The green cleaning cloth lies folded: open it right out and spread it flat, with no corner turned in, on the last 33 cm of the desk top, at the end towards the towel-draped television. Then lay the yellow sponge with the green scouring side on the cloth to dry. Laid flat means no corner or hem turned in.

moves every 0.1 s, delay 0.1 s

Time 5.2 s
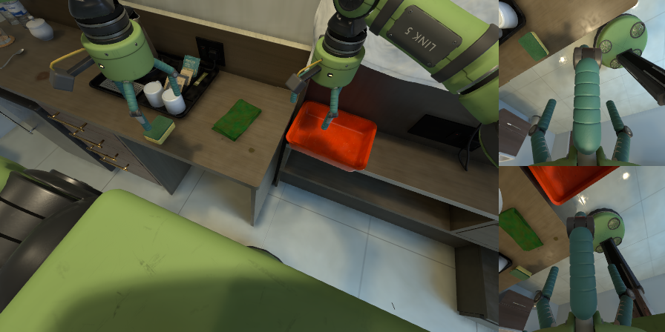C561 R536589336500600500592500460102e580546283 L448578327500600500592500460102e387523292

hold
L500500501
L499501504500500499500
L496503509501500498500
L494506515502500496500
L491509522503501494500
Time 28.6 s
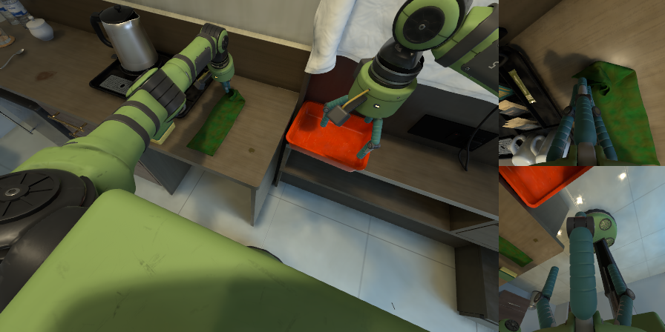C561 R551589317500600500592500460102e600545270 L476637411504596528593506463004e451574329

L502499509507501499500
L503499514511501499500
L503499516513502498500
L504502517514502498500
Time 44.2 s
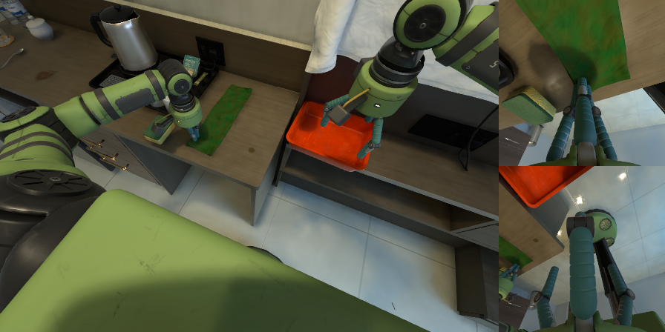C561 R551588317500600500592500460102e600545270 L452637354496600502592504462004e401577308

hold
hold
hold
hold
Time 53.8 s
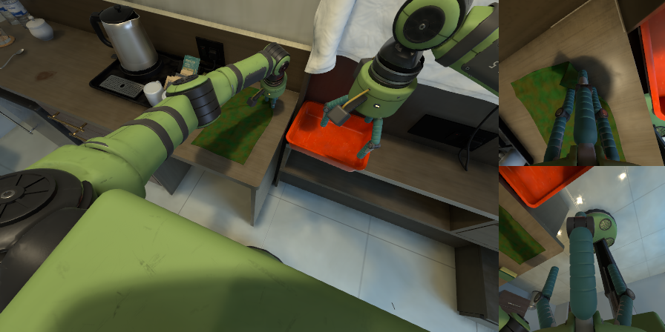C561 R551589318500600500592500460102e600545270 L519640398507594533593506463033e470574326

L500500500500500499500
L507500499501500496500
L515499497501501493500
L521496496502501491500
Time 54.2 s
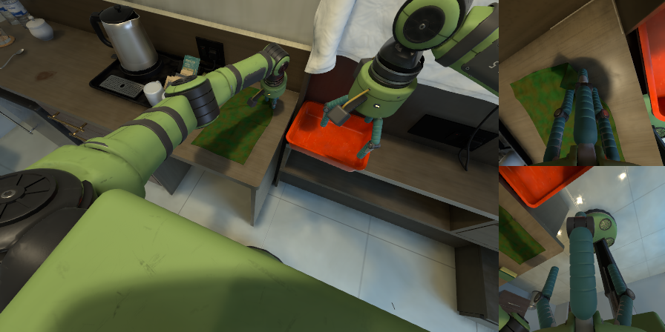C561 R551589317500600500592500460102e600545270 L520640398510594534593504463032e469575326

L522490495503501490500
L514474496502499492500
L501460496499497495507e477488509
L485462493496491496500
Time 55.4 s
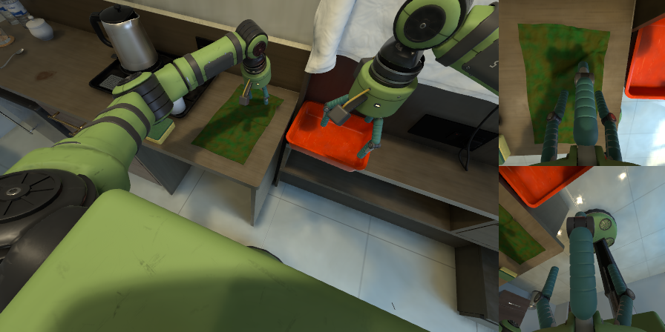C561 R551588318500600500592500460102e600545270 L505625388514596526598484507059e444575329

L464497485491479498505
L464496486491478499500
L464496486492478499506
L464495486492478499500e473496494
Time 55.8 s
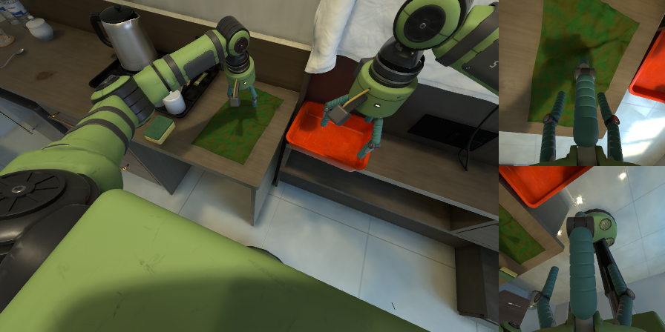C561 R551588317500600500592500460102e600545270 L493623382511598519593483533069e435576327

L464496485492478499505
L463496485492478500500
L464496485493478500505
L464495486493478501500
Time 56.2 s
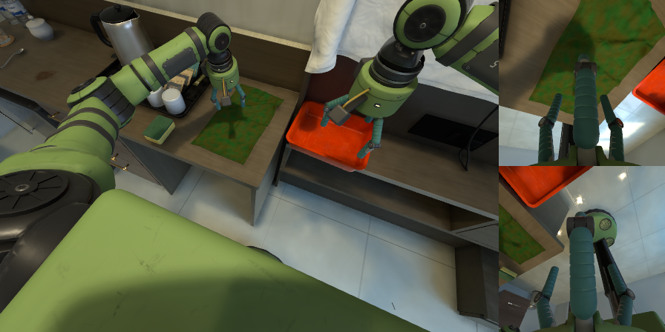C561 R551588317500600500592500460102e600545270 L480622378507599513581487558081e425575325

L464496485493478501505
L463496485493478501500
L460497485493478502504
L453499484494478502500
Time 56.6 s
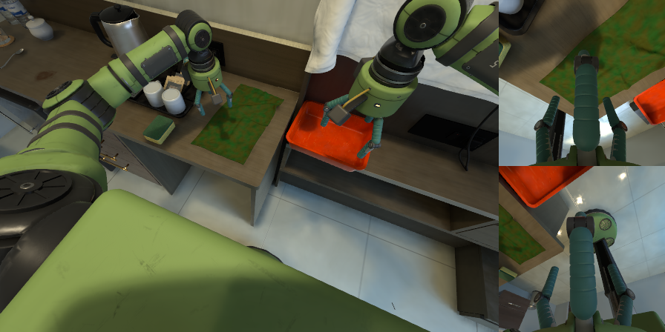C561 R551588318500600500592500460102e600545270 L468620372504600507563492577092e417574321

L446503484495480502500
L439509484496484502500
L437513485497489501500
L436517487498494501500
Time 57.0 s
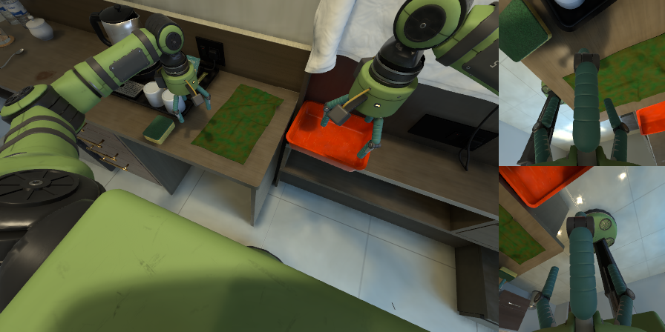C561 R551588318500600500592500460102e600545270 L449622367501600502544498590094e405571315

L437518489499497501503
L440518491
L446517492
L457514493
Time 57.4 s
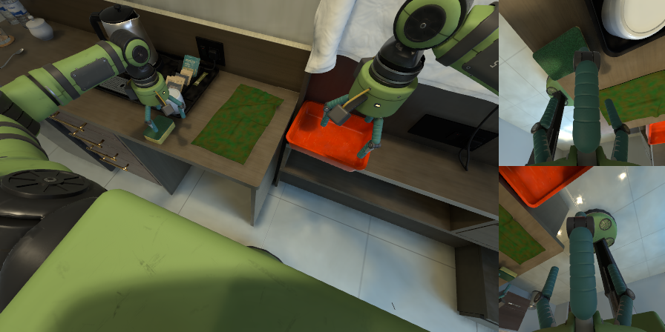C561 R551588318500600500592500460102e600545270 L430627364500600500540500592097e393565305

L469510495
L483506497
hold
L498501500
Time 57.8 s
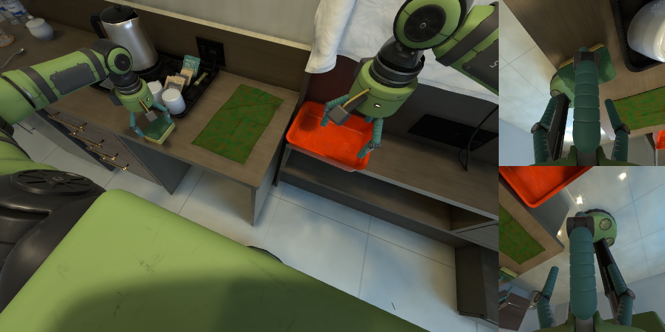C561 R551588318500600500592500460102e600545270 L418631362500600500540500592097e388560300

hold
hold
L500508500
L501517499
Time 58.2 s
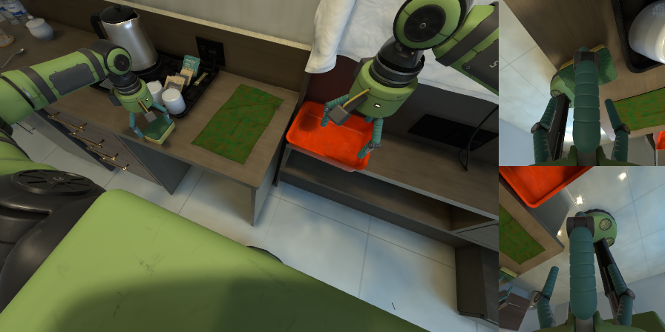C561 R551588317500600500592500460102e600545270 L417631362500600500540500592097e388560300

L501526499
L500528499
L500525500
L500520500500500500462
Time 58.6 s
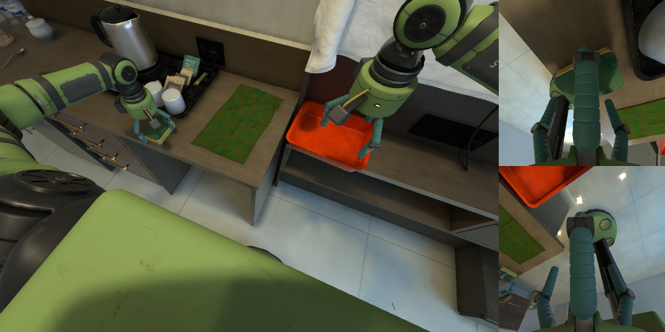C561 R551588317500600500592500460102e600545270 L418639362500600500540500592097e389563300

L500513500500499500500
L501506500500497500500
L500502500
L500500499
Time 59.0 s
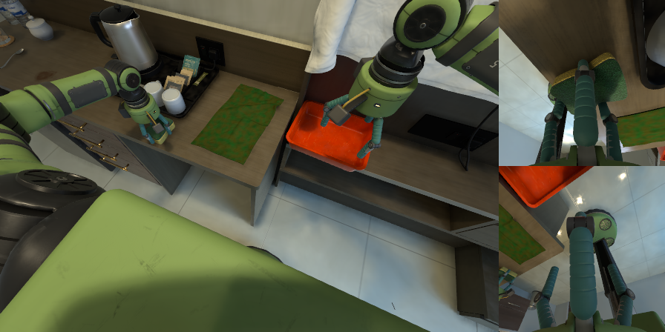C561 R551588318500600500592500460102e600545270 L418643362500600500538500592060e390566301

L499494499
L500486499
L500476500
L501470500
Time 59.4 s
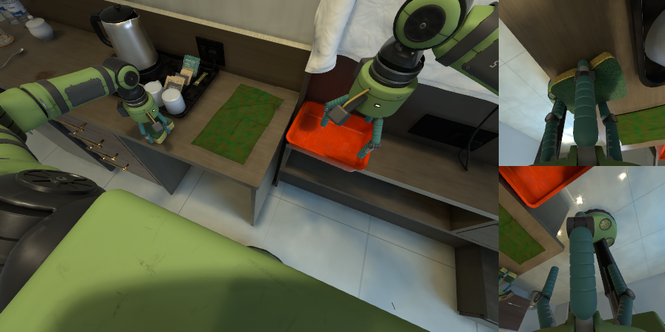C562 R551588317500600500592500460102e600545269 L418641361500600500538500593060e390564300

L500472500
L500479500
L500488500
hold
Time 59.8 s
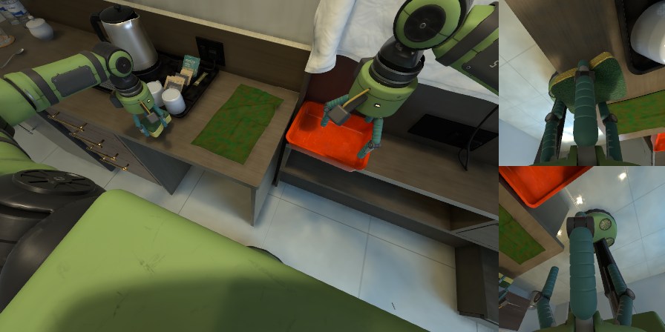C561 R551588318500600500592500460102e600545270 L418632362500600500538500593060e388561300

hold
hold
hold
hold
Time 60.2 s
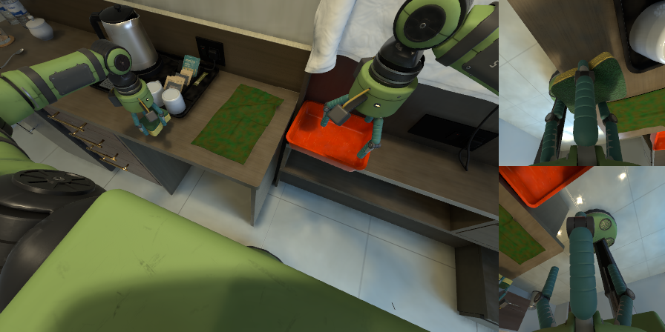C561 R551588318500600500592500460102e600545270 L418631361500600500538500593060e388560300

hold
hold
hold
hold
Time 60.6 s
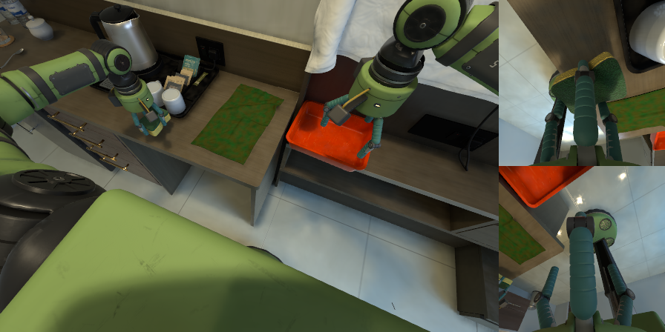C561 R551588317500600500592500460102e600545270 L418631361500600500538500593060e388560300

L510499502
L523499504e508508509
L540498508
L551498510
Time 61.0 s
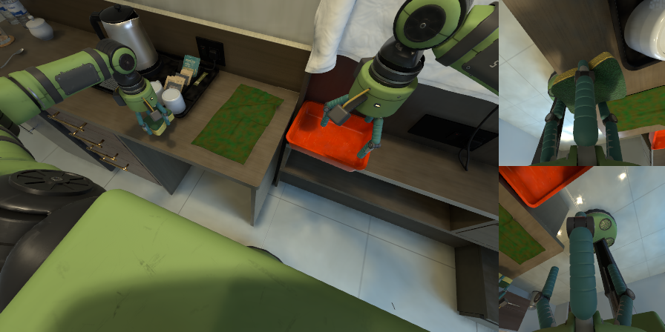C561 R551588318500600500592500460102e600545270 L422631362500600500538500593060e389561301

L560497511
L564497512
L565496512
L566497512
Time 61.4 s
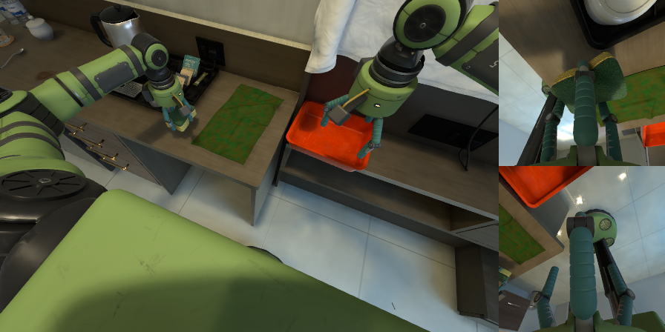C561 R551588317500600500592500460102e600545270 L442630366500600500538500593060e398570309

L566497512
L566497511
L566496512
L565498511
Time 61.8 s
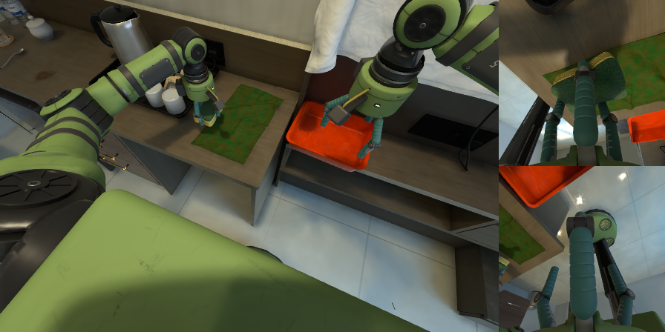C561 R551588317500600500592500460102e600545270 L465629370500600500538500593060e415577319

L560507511
L551518509
L533529506
L516534503
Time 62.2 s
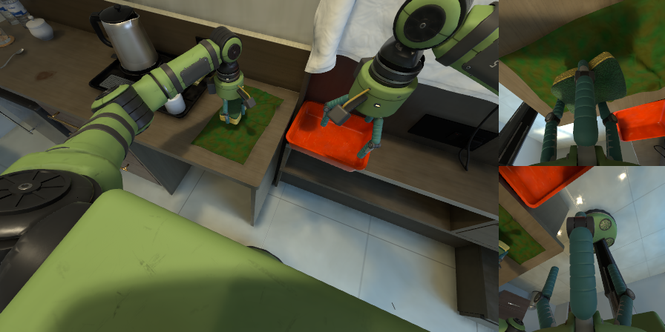C561 R551588317500600500592500460102e600545270 L484632374499600499538501593060e433580325

L503531500e505508496
L499524500
L499514500
hold
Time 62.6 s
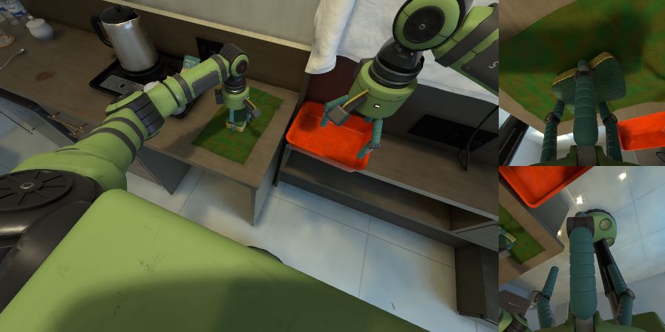C561 R551589318500600500592500460102e600545270 L487642374499600500538500593060e438583324

hold
hold
hold
L500501500500502500530
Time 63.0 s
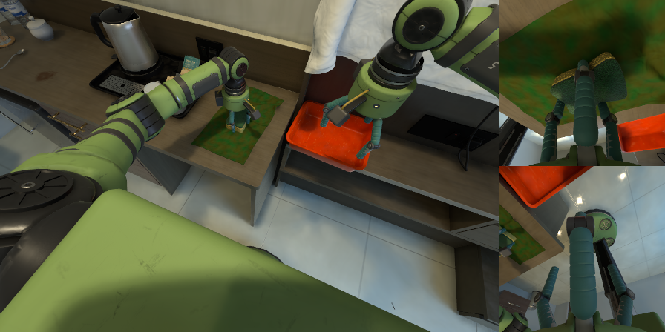C561 R551589318500600500592500460102e600545270 L487643374500600500538500593060e438583324

L500498500500503500500
L500490500
L500479500
L498464499
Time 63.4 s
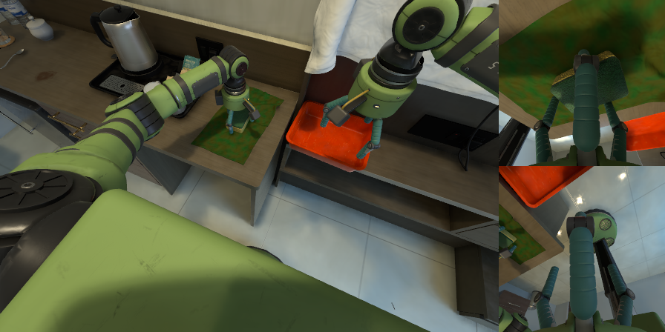C561 R551589317500600500592500460102e600545270 L487642374500600500540500592090e438583324

L494454497
L483452492
L471456485
L458463480499500500500
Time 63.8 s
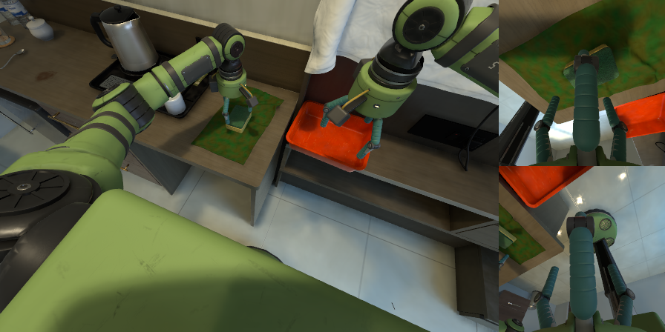C561 R551589318500600500592500460102e600545270 L483627372500600501540499592090e433579325

L452469476e449485486
L449473474
L449475474
L453477476
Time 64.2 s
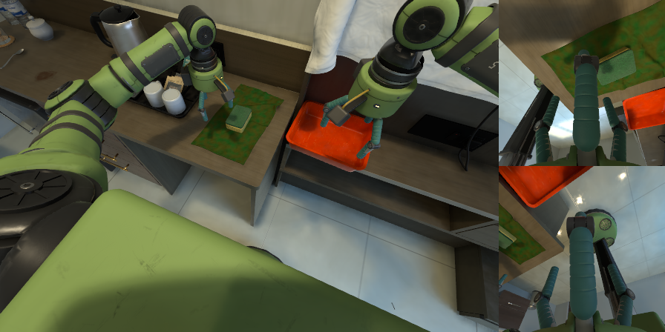C561 R551589317500600500592500460102e600545270 L468616365500600501540499592090e417574321

L458480478
L467484483
L476489488
L487494494
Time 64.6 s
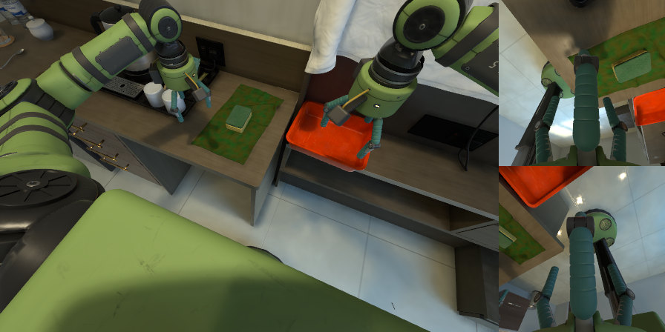C561 R551589318500600500592500460102e600545270 L454609358500600501540499592090e403568314

hold
hold
L500500500
hold
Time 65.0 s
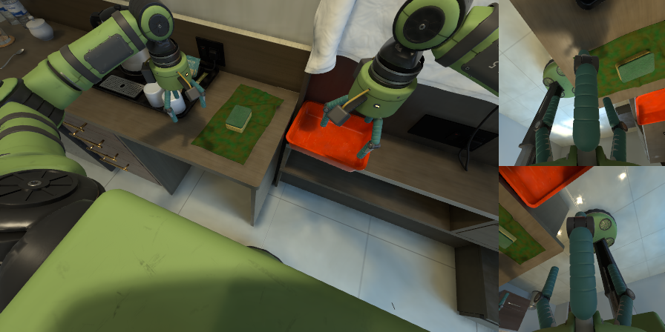C561 R551589317500600500592500460102e600545270 L452608357500600500540500592090e400566312

hold
hold
hold
hold
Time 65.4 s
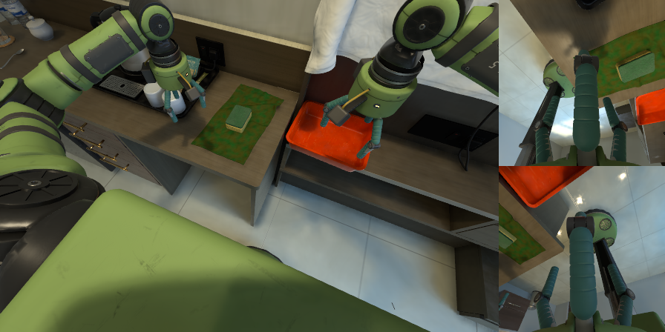C561 R551589318500600500592500460102e600545270 L452608357500600500540500592090e400566312

hold
hold
hold
hold
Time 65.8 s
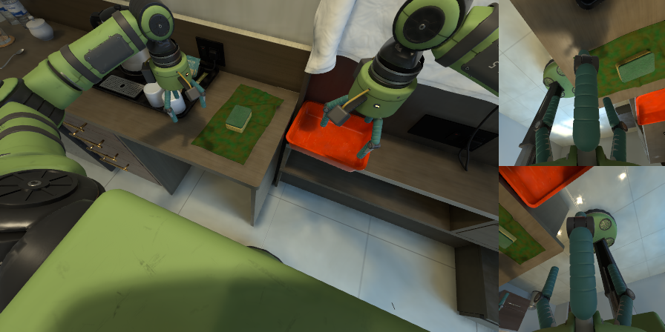C561 R551589318500600500592500460102e600545270 L452608357500600500540500592090e400566312

hold
hold
hold
hold
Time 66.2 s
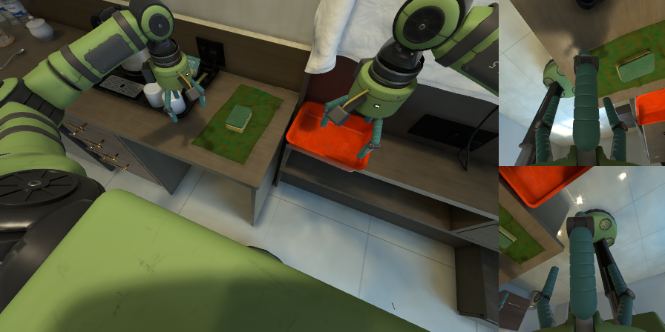C561 R551589317500600500592500460102e600545270 L452608357500600500540500592090e400566312

hold
hold
hold
hold
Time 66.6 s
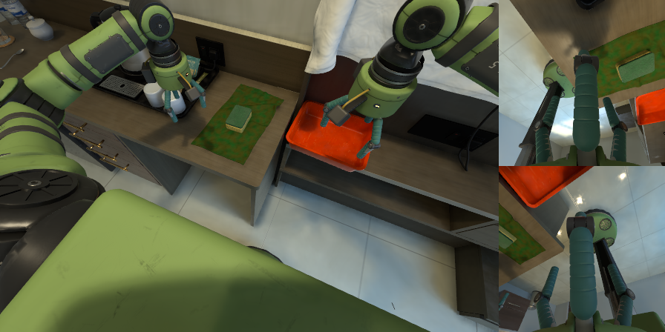C561 R551589317500600500592500460102e600545270 L452608357500600500540500592090e400566312

done
